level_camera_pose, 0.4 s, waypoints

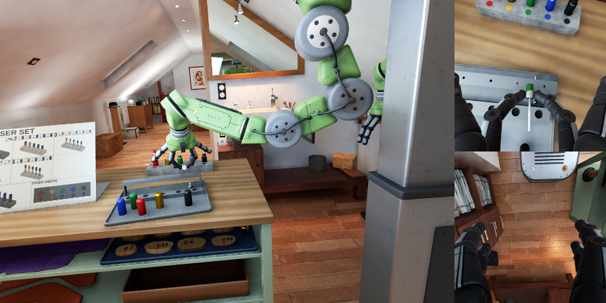R 578 242 956, 0 100 0, -100 0 -3, 126, tips 18 -74 147, 18 74 147, -18 74 147, -18 -74 147. L -177 259 884, -12 83 55, 97 -3 25, 126, tips 18 101 130, 18 -101 130, -18 -14 148, -18 13 148. Base. Camera 369, -2 25 97, 100 7 0
R644560489500600500400500497126t500500500i500500500m500500500r500500500 L456565471488583555597497525126t500500500i500500500m500500500r500500500 B500500500

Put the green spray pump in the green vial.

L471568491519584551596494474126t500499500m500513495r500488496
